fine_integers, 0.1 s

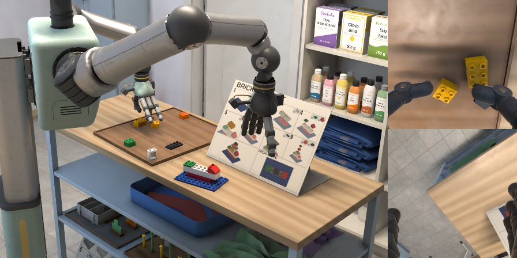R 550 -301 1143, 0 0 -100, 0 100 0, 126, tips 0 -75 145, 23 74 147, 0 74 147, -23 74 147. L 378 499 930, 1 -1 -100, -31 95 -1, 42, tips 0 31 129, 23 -101 130, 0 -29 130, -23 -101 130. Base. Camera -65 -1720 1835, 26 88 -39, 96 -28 1
54979,-30064,114317,-1,-31400,6,12610,0,-7531,14509,2303,7365,14673,0,7365,14673,-2303,7364,14673,37752,49935,92975,-4893,30982,-146,4183,0,3073,12872,2303,-10140,13033,0,-2879,13015,-2303,-10122,13049,0,0,0

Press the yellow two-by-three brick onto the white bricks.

54986,-30068,114308,0,-31408,1,12610,0,-7528,14510,2303,7360,14675,0,7360,14675,-2303,7360,14675,37220,53251,92254,-6233,30710,-32,4201,0,3003,12878,2303,-10245,12968,0,-2851,13005,-2303,-10280,12897,-3,-2,-4
